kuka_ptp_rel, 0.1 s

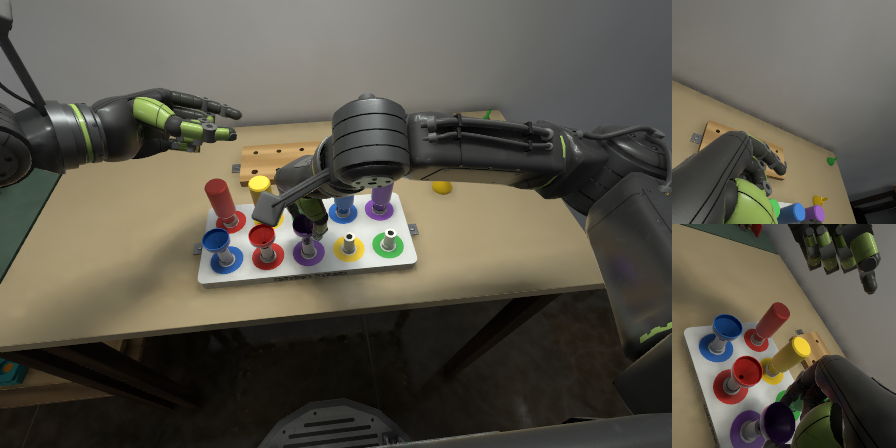R joints 78 27 -74 124 57 -85 58, 393 9 100, -2 -2 -100, 82 58 -3, 21, tips 14 20 124, 15 69 125, 7 45 63, -10 43 56, -22 42 51. L joints 50 59 -36 125 80 -47 97, 452 92 239, -2 -97 -25, -96 -5 28, 36, tips 15 -12 124, 15 -82 125, 6 -44 74, -10 -40 66, -21 -39 59. Torso joints 345. Base. Camera 96 -6 485, 60 -6 -80, -10 -99 0

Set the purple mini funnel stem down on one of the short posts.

R: PTP_REL {A1 -0.35, A2 0.05, A3 -0.26, A4 0.02, A5 -0.47, A6 0.21, A7 0.01}
R: GRIP(6.4)
R: SET_thumb({thumb_x 1.7, thumb_y 0.1, thumb_z 0.6})
L: GRIP(36.2)
